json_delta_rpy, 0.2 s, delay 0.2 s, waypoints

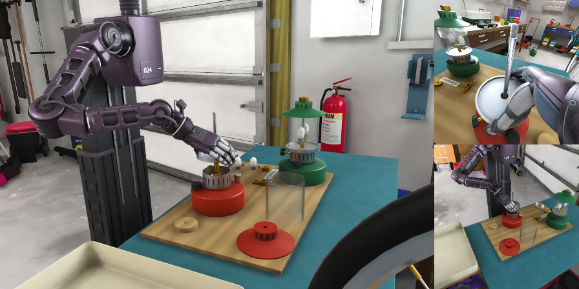R 432 -152 986, 1 56 -83, 100 0 1, 81, tips 13 -19 99, 18 98 100, 3 96 102, -10 92 101, -24 89 85. Base. Camera 866 -955 1281, -45 85 -28, 89 46 -4

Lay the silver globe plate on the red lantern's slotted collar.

{"arm": {"position": {"x": -0.1, "y": -0.7, "z": -10.6}, "rotation": {"roll": -0.4, "pitch": -0.1, "yaw": 0.0}, "thumb": {"thumb_x": -2.1, "thumb_y": 4.1, "thumb_z": 1.0}, "index": {"index_x": -0.8, "index_y": -7.6, "index_z": 2.6}, "middle": {"middle_x": 1.0, "middle_y": -5.9, "middle_z": 1.0}, "ring": {"ring_x": 1.0, "ring_y": -3.1, "ring_z": 0.9}, "little": {"little_x": 0.1, "little_y": 0.0, "little_z": 0.0}}, "base": {"forward": 0.0, "left": -0.3, "turn_left": 0.0}}
